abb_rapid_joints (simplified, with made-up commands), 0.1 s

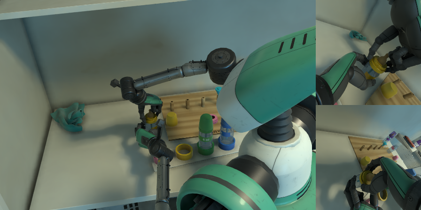R joints 105 14 -112 62 82 -104 137, 590 -164 123, 0 -1 -100, -5 -100 1, 45, tips 16 15 124, 24 74 125, 6 76 125, -10 43 56, -22 41 51. L joints 35 3 -52 81 -23 -33 127, 589 -162 69, 40 -86 -33, -91 -42 1, 44, tips 16 -15 124, 25 -73 125, 7 -75 125, -10 -43 56, -22 -42 51. Torso joints 255. Base. Camera -126 545 883, 56 -60 -57, -76 -65 -6
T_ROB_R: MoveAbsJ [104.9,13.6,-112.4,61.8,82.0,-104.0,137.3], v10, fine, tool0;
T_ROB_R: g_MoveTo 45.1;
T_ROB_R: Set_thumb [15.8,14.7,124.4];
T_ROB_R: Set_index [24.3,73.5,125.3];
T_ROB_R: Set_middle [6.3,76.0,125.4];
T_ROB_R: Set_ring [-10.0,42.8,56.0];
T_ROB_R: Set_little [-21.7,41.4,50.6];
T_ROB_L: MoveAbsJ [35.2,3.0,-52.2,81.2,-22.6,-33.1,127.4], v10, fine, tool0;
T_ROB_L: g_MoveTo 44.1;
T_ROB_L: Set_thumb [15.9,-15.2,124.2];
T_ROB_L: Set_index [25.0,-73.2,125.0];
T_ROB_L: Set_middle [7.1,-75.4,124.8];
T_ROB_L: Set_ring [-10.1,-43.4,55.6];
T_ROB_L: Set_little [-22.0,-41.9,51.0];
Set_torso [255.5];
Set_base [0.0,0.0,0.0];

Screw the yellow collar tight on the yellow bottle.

T_ROB_R: MoveAbsJ [104.7,13.4,-112.3,61.0,82.1,-104.2,137.3], v40, fine, tool0;
T_ROB_R: g_MoveTo 30.1;
T_ROB_R: Set_thumb [16.8,28.7,122.4];
T_ROB_R: Set_index [23.3,66.5,124.3];
T_ROB_R: Set_middle [6.3,69.0,123.4];
T_ROB_R: Set_ring [-10.1,43.3,55.7];
T_ROB_R: Set_little [-21.0,40.6,51.2];
T_ROB_L: MoveAbsJ [35.1,2.9,-52.2,80.4,-23.0,-32.9,127.5], v80, fine, tool0;
T_ROB_L: g_MoveTo 29.3;
T_ROB_L: Set_thumb [14.8,-59.3,109.2];
T_ROB_L: Set_index [20.9,-48.7,117.2];
T_ROB_L: Set_middle [5.1,-53.1,116.9];
T_ROB_L: Set_ring [-10.2,-43.7,55.3];
T_ROB_L: Set_little [-21.5,-42.0,51.2];
Set_base [0.0,0.1,0.0];
